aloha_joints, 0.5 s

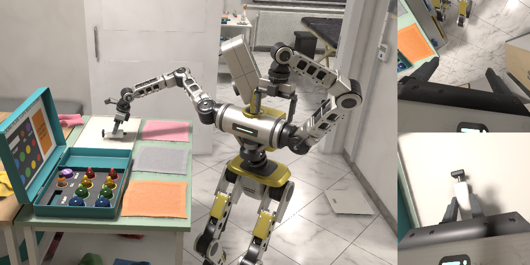R joints 63 127 -86 91 -80 53 18, 157 -711 56, 21 -27 -94, -79 -62 0, 27. L joints -13 147 61 86 -30 115 -130, 287 184 441, 0 0 -100, 0 100 0, 110. Torso joints 329. Base. Camera 1463 654 955, -76 -49 -43, -56 82 5
[-0.220, 2.559, 1.070, 1.499, -0.519, 2.007, -2.275, 1.00, 1.098, 2.210, -1.504, 1.595, -1.401, 0.922, 0.309, 0.25, 0.329, 0.000, 0.000, 0.000]

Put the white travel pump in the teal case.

[-0.220, 2.559, 1.070, 1.497, -0.519, 2.008, -2.275, 1.00, 1.047, 2.260, -1.260, 1.592, -1.352, 1.128, 0.302, 0.21, 0.328, 0.000, 0.000, 0.000]
